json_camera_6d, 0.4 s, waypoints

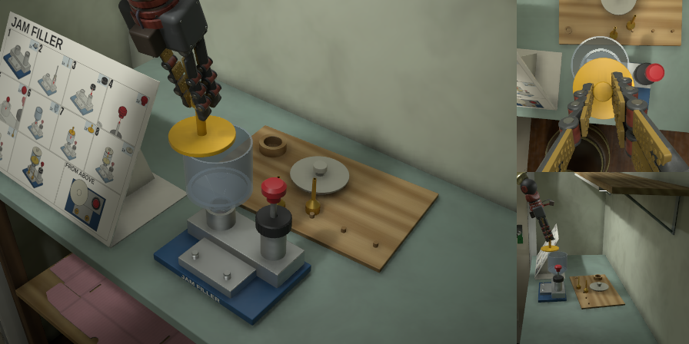R -86 -105 927, 19 56 80, 84 32 -43, 22. Camera 810, 0 -79 -62
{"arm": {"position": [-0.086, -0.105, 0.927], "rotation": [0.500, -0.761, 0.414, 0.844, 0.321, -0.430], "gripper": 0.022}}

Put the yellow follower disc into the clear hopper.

{"arm": {"position": [-0.092, -0.088, 0.937], "rotation": [0.508, -0.753, 0.419, 0.842, 0.329, -0.429], "gripper": 0.016}}
